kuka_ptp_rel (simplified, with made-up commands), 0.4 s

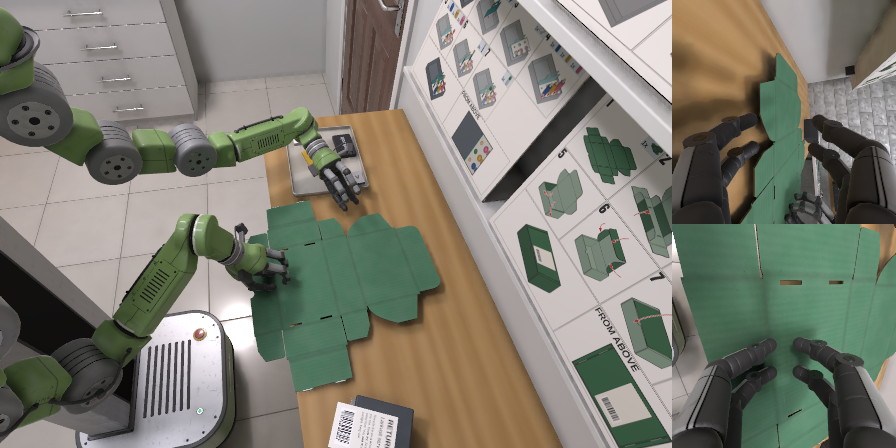R joints -42 -28 52 90 14 -109 73, 449 16 22, 53 0 -85, 85 0 53, 17, tips 18 -15 146, 18 18 147, -18 18 147, -18 -17 146. L joints 23 25 28 33 107 -108 108, 664 184 71, 37 -88 -30, -9 -35 93, 60, tips 18 38 146, 18 -38 147, -18 -38 147, -18 38 147. Torso joints 602. Base. Camera 468 -447 862, 15 57 -81, 98 -20 4

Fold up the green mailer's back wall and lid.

R: PTP_REL {A1 -0.54, A2 -0.73, A3 0.11, A4 0.58, A5 -0.13, A6 -0.19, A7 0.57}
R: GRIP(26.1)
R: SET_thumb({thumb_x -0.1, thumb_y -1.4, thumb_z -0.4})
R: SET_ring({ring_x 0.0, ring_y 0.6, ring_z -0.7})
L: GRIP(60.7)
